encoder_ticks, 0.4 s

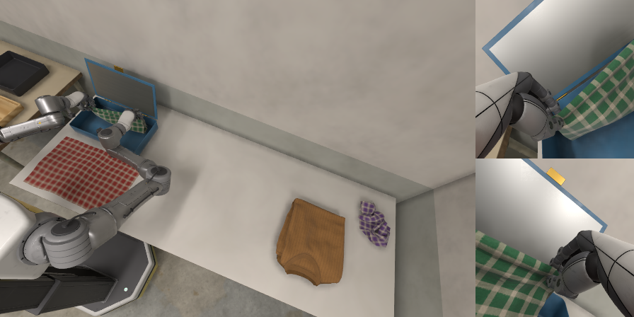R joints 56 20 -81 86 -19 -77 100, 724 54 923, 61 0 -79, 79 0 61, 0, tips 18 47 132, 25 64 136, 7 63 136, -11 56 131. L joints 25 49 -35 112 15 -65 53, 676 301 919, 24 0 -97, -97 0 -24, 0, tips 18 -46 132, 24 -61 135, 6 -61 135, -11 -55 132. Torso joints 756. Base. Camera 142 -617 1982, 48 6 -87, 36 -92 14
2685,2270,1129,3029,1837,1177,3183,0,18,47,132,25,64,136,7,63,136,-11,56,131,2330,2602,1651,3328,2221,1309,2655,0,18,-46,132,24,-61,135,6,-61,135,-11,-55,132,756,0,0,2048

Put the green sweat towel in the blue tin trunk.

2676,2282,1146,3103,1912,1131,3138,0,19,63,125,23,50,130,6,56,132,-11,56,131,2308,2601,1650,3337,2204,1315,2661,0,19,-62,126,23,-48,130,6,-54,132,-11,-55,132,755,0,0,2048
